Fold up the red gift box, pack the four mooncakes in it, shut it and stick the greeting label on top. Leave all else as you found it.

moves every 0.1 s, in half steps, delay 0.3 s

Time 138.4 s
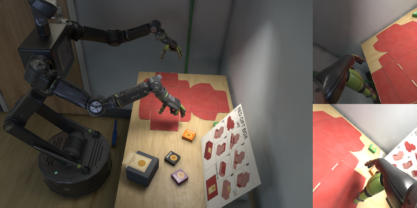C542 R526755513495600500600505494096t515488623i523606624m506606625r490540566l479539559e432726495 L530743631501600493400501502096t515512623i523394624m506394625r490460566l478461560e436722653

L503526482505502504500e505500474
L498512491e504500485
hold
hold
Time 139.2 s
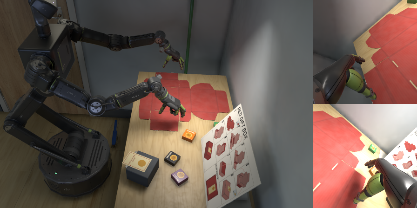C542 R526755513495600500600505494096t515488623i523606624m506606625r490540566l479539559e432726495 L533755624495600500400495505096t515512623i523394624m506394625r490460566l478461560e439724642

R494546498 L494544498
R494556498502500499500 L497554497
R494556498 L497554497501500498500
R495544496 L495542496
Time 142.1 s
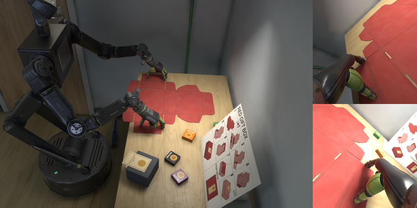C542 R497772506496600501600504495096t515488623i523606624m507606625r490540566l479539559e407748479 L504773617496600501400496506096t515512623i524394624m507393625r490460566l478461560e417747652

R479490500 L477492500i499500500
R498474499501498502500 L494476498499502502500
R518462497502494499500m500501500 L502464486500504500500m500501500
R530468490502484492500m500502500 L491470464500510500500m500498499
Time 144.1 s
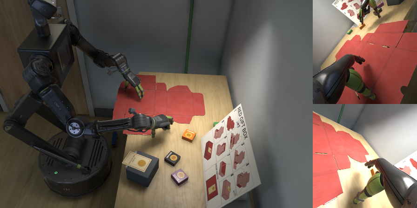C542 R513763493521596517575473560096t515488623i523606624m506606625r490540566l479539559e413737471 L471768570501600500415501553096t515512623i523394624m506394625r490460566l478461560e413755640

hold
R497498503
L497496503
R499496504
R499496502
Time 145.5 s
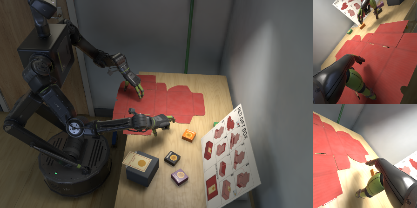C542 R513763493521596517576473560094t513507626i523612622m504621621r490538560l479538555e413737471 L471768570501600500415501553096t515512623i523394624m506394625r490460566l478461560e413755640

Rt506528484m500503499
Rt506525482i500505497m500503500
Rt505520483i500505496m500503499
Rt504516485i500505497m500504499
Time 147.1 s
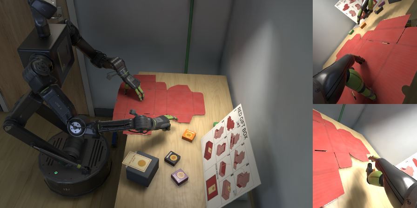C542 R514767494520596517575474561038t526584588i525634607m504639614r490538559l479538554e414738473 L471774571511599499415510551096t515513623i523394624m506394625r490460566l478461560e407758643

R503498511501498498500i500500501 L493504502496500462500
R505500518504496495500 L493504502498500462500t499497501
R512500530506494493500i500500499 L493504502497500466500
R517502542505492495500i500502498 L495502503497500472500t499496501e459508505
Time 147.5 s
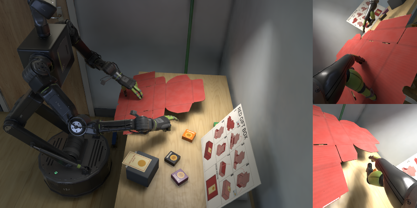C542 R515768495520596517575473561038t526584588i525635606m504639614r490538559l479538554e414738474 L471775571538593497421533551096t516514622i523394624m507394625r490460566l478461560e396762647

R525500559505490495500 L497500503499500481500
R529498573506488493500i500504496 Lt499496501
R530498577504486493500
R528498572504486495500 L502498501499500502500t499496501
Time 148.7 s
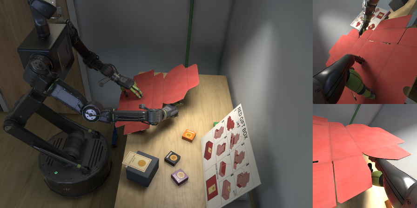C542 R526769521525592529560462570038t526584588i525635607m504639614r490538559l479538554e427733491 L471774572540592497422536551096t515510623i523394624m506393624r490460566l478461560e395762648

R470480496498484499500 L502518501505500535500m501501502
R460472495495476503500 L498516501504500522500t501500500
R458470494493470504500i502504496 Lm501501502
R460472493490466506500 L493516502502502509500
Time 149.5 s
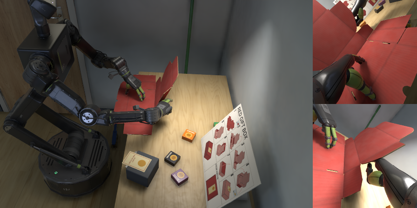C542 R513763520514594530538467586039t526584589i525636605m504639614r490538559l479538554e426731486 L472774571504600499414504551096t514512623i523394624m505393625r490460566l478461560e409757642

R471492500474474505500 Lt501501499
R469492500472474505500
R464496502470480504500i501504495 Lt501503498
R462498504468486502500 Lt501504498m502502501
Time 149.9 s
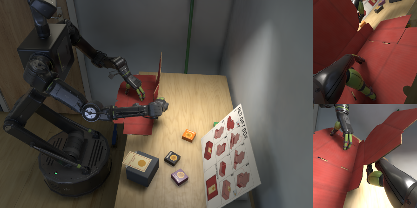C542 R506761518504599517519483597040t526584589i526638604m504639614r490538559l479538554e430725486 L472774572504600499414504551096t515512623i523394624m506393625r490460566l478461560e409757642

R466502503475492501500 Lm502503502
R477502502485494502500 Lt500503499
R495502496491500502500 L494516498504506507500
R511500491494504500500 L496516499504512507500
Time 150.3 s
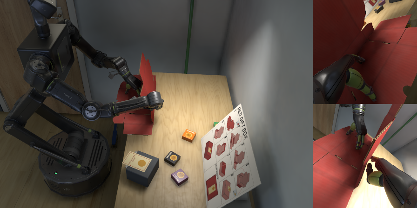C542 R500760518500600498507502600041t526584589i525640601m504639614r490538559l479538554e429726485 L472775572504600498414504551096t516514621i523394624m506393625r490460566l478461560e409757642

R524502482496510501500i502502497 L499516498504522509500
R528506473496516501500i501503497 L499516496506532510500t499496502m503503501
R526512466498520499500 L498516493507540510500t499495503
R518518464502520499500i501503496 L497518495507542510500
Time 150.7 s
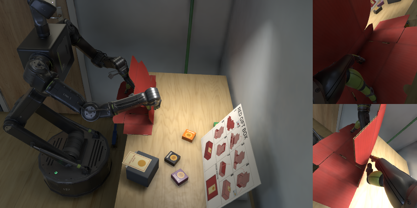C542 R498761517499599490507510599041t526584589i525640601m504639614r490538559l479538554e429725485 L473774572505600499416505554096t516517620i523394624m505394626r490460566l478461560e410757643

R512518464503520497500 L497518495506542510500t500497501m504501501
R507516467501516496500i501502497 L495518495507542510500
R503518468502512494500t500499503i501503496 L495518495507542510500m505499501
R502518469500510494500t501500503 L495520495508542508500t499499500
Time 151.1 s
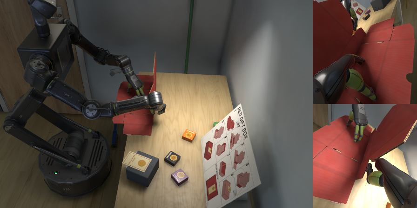C542 R504763510497599489521511597042t526584589i525643598m504639614r490538559l479538554e430723485 L474774571504600500432503573096t516514623i523394624m505395625r490460566l478461560e414753645

R502518469500508494500t501501502 L497520497508542508500t499501500m505499502
R500520469500508494500t501500503i501503497 L497520497510542509500t500501500
R500520471500508494500t502496506 L497520497510542509500
R502518471500506494500t501492507i501502497 L495520496510540509500m503500502
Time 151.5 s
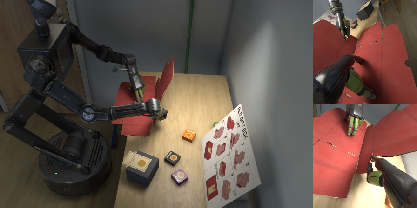C542 R505767504500600491532509594040t527586586i525643598m504639614r490538559l479538554e427726481 L476774571503600500455501590096t515511623i523394624m506395625r490460566l478461560e419748646

R502512478499506496500t500490506i501502498 L493522496510534507500
R500508485499504496500t502498500 L490522497510528507500
R500502492t502500498i500501498l500499500 L488522499510518507500
Rt501504493i500501498
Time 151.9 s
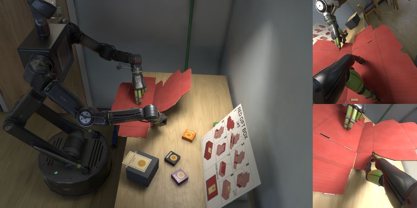C542 R506771497504600491538507592044t529583590i525646594m504639614r490538559l479538555e424728478 L478774570503600501482500598096t515512623i523394624m506394625r490460566l478461560e424744645

R498498499500500500500t499503496i501502497 L485522500510506507500
Ri501503496 Lm505499501
R498498499
hold
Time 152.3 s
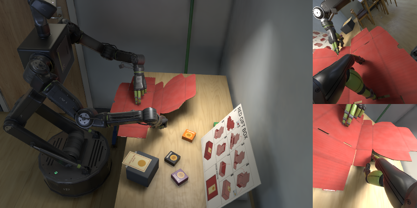C542 R506772495505599491540506591047t530581589i525646594m504639614r490538559l478537555e423729477 L478773570503600501493499600096t515512623i523394624m506394626r490460566l478461560e426743643

Ri500501498
hold
Lm506499500
Rt500500501
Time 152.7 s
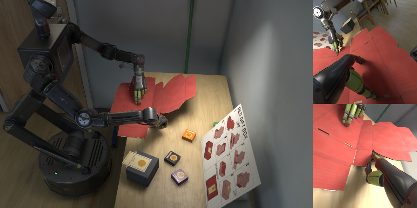C542 R506772495505599491540506591046t529583587i526649590m504639614r490538559l478537555e423729477 L478773570502600501493499600096t515512623i523394624m505394626r490460566l478461560e426743643

hold
Lm506500501
hold
hold
hold
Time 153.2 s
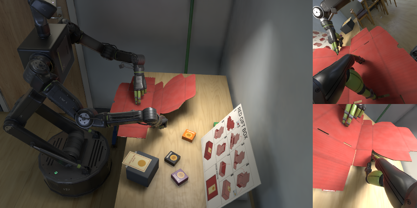C542 R506772495505599491540506592045t529583588i525647593m504639614r490538559l478537555e423729477 L478774570502600501493499600096t515512623i523394624m506393624r490460566l478461560e426743643

Lm505501502
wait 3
Rt500500501 Lm505501502
Rt500500503 Lm505502502
Rt500500503 L487522501
Rt500500504
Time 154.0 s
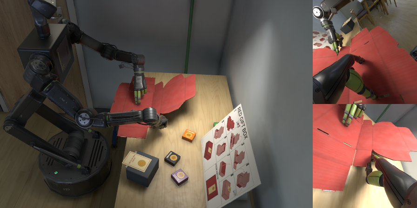C542 R506772495505599491540506592045t529583588i525647593m504639614r490538559l478537555e423729477 L478774570502600501493499600096t515512623i523394624m506393625r490460566l478461560e426743643

Rt498501503
Rt494500504i500491511
Rt493500504
Rt493499504i500491510
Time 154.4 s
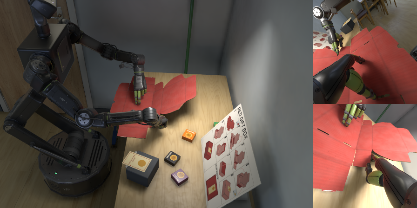C542 R506772495505599491540506591045t529583592i525647593m504639614r490538559l478537555e423729477 L478774570502600501493499600096t515512623i523394624m506393625r490460566l478461560e426743643

Rt497498504i501491508
Rt500496504i503491508
R498500499500500500500t504499499i504489509
Rt504501494i505491507 Lm504503502
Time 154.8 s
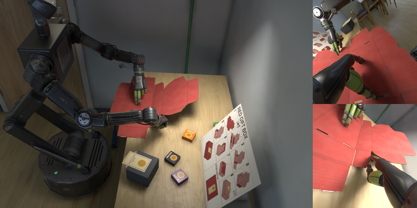C542 R506772495505599491540506591040t521583596i524638603m504639614r490538559l478537555e423729477 L478774570502600501493499600096t515512623i523394624m507393625r490460566l478461560e426743643

Rt503503491i504495504
Rt502502493i503501499 Lm503503502
Rt501501495i501507494m500501500 Lm502503502
Ri500509492
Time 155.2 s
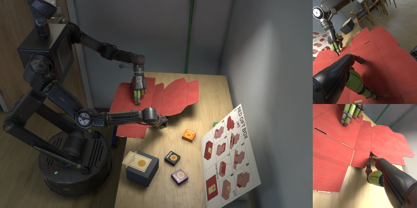C542 R506772495505599491541506591037t525582594i526629611m504639614r490538559l478537555e423729477 L478774570502600501493499600096t515512623i523394624m508393625r490460566l478461560e426743643

Ri498510490
Ri497508492 L489522501m502503502
R498498499i498501499m500499500 Lm502503502
R490504491504504493500i500495505 Lm501503502
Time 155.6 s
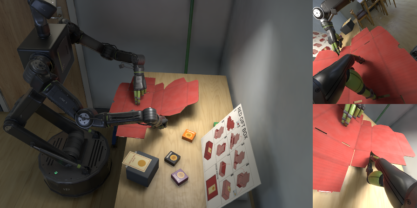C542 R506772495505599491540506591040t526584588i526637604m504640614r490538559l478537555e423729477 L478774570502600501494499600096t515512623i523394624m508393625r490460566l478461560e426743643

R479510480506508485500t500500501i501493507
R470512473509512484500e440536456
R466508474512512487500t500500502i503494506e439530458
R460492487513508499500i505493507
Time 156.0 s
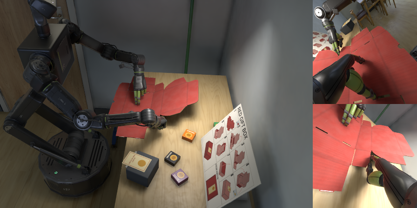C542 R505773494509599493542503591040t526584587i524639603m504639614r490538559l478537555e421731476 L478774569502600500494500600096t515512623i523394624m507393625r490460566l478461560e426743643

R456474500512504516500i507491508 Lm500503501
R454462514509502521500i509493506
R456458523500502521500t500500499i509498501
R459460534493502517500i509503496 Lm497504502
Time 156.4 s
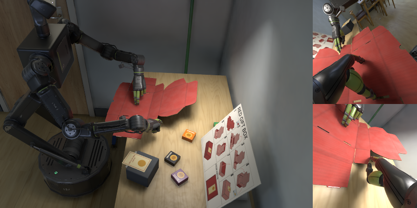C542 R498772491513599501549493587038t526584590i523635606m504639614r490538559l478537555e409737467 L477774569502600501495500600096t515512623i523394624m510393625r490460566l478461560e426743643

R464462546488504513500i506504496
R474466557484506512500i500505496 Lm496503503
R484470564482508512500i495505495 Lm496503503
R495480571487512511500i492505495 Lm496502503
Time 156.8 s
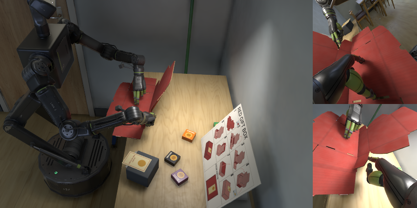C542 R488764496500600500553500585036t526584589i530632609m504639614r490538559l478537555e407736464 L477774569501600501495499600096t515512623i523394624m509393624r490460566l478461560e426743643

R503494569489516509500i491504495
R511510565492518508500i495500499
R517522559492518506500t501500502i502498502
R516522546495516503500i505497503 Lm496502502
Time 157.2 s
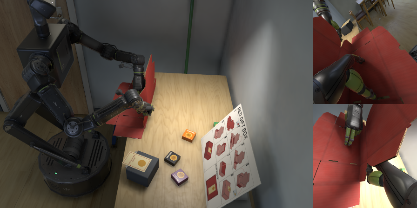C542 R485759509491599490560514579039t526584589i523637604m504639614r490538559l478537555e412734467 L477773569501600501495499600096t515512623i523394624m507394625r490460566l478461560e426743643

R513516529498510501500t502502501
R502502501500500500500t503502500i502499501
R491490473501490496500t502502500i501500501
R484480446504482495500t501500502
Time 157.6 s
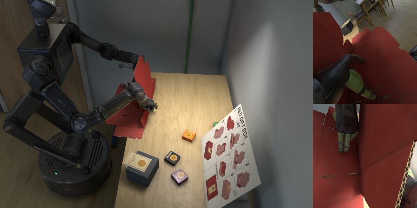C542 R488763520486598487569520570039t526583591i523636605m504639614r490538559l478537555e417736475 L477773569501600500496500600096t515512623i523394624m507394626r490460566l478461560e426743643

R485478427508478494500t499497505 Lm496502501
R496494418513480489500t497495506
R507514417518486488500t496493505i500501499
R510522428515490490500t497498498
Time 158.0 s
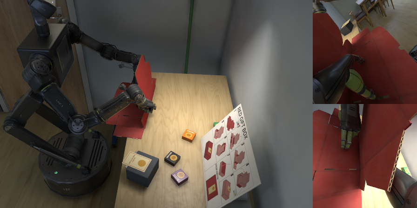C542 R486760513489599487563517576037t528585592i525636606m504639614r490538559l478537555e415735472 L477773569501600500496500600096t515512623i523394624m507394626r490460566l478461560e426743643

R511520445513492491500t500502493 Lm496502502
R507512469508496494500t502504492i502503497
Ri503504495
Ri504504496
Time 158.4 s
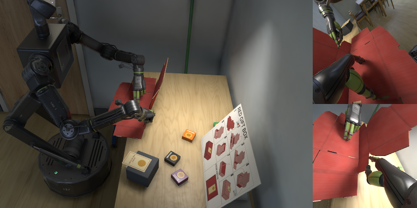C542 R488762496498600498556503583042t524580595i524636605m504639614r490538559l478537555e408735464 L477774569501600501496499600096t515512623i523394624m506394625r490460566l478461560e426743643

Ri504504495
hold
Ri502504496
R502500501i499502498
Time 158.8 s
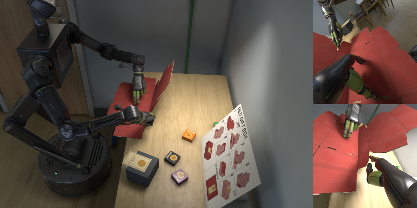C542 R488763494500600501555500584040t526584588i527639602m504639614r490538559l478537555e407735463 L477774569501600501496499600096t515512623i523394624m506394625r490460566l478461560e426743643

R504502501i497498502
Rt500500501i497494506m501500501
Lm496501503
Ri499497503
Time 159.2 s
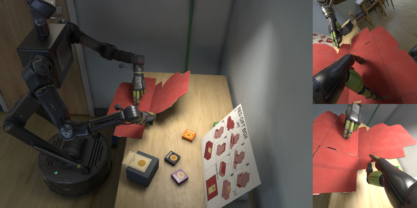C542 R488764494500600500555500584042t526584588i528642600m504639614r490538559l478537555e407735463 L477774569501600501496499600096t515512623i523394624m506394625r490460566l478461560e426743643

Rm502500501
Rm502499500
hold
Rm502502497
Rt500500499m502501498 Lm496501501
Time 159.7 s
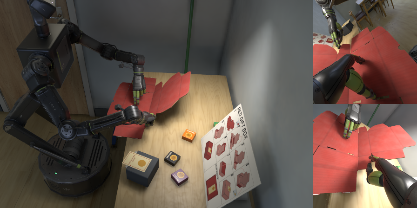C542 R489764494500600500555500584039t526584589i525635606m504640614r490538559l478537555e407735463 L477773569501600500496500600096t515512623i523394624m506394626r490460566l478461560e426743643

Rm501500499
Rm499499501
hold
Lm497501501
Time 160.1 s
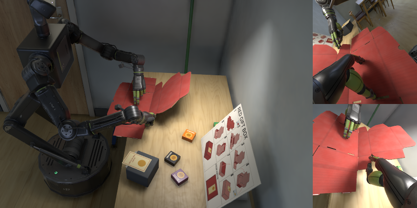C542 R489764494500600500555500584039t526584589i525635606m506640612r490538559l478537555e407735463 L477773569501600500496500600096t515512623i523394624m506394626r490460566l478461560e426743643

Rm499499501
hold
hold
hold
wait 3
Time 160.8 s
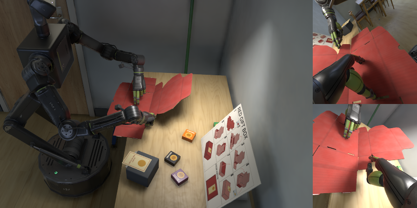C542 R489764494500600500555500584038t526584588i525635606m504639614r490538559l478537555e407735463 L477774569501600501496499600096t515512623i523394624m506394625r490460566l478461560e426743643

hold
hold
hold
hold
hold
Lm497501502
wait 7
Lm496501503
R499498496
R496492476
R495488453
R498488439498498499500 L499524504
R504492441499498498500 L501524502512496503500m497501501
R515502454497496495500 L505524504512492503500
R525514472495494495500 L509524505512490503500m496500501
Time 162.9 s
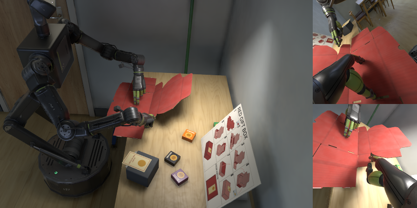C542 R488762487500600500555500584038t526584588i525635606m504639614r490538559l478537555e406733460 L477773569501600500496500600096t515512623i523394624m506394626r490460566l478461560e426743643

R532520482493492494500 L513524504512490503500
R535522485494492492500 L513522504512488503500m495501501
R535522485496494493500 L511522505512488503500m494502501
R531522486495494495500 L511522505512488503500
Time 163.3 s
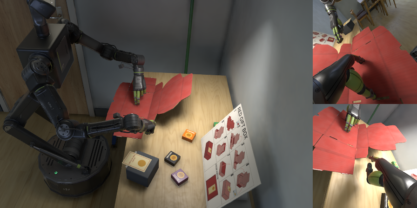C542 R491763478504600498552500586038t526584588i525635606m504639614r490538559l478537555e408730461 L478774569501600501492500600096t515512623i523394624m508392625r490460566l478461560e426743642

R524516488495494495500 L509522507512490503500m494504502
R516510494495496495500 L507522506m494505502
R509504498 Lm494506503
L502520507511496505500m495507503
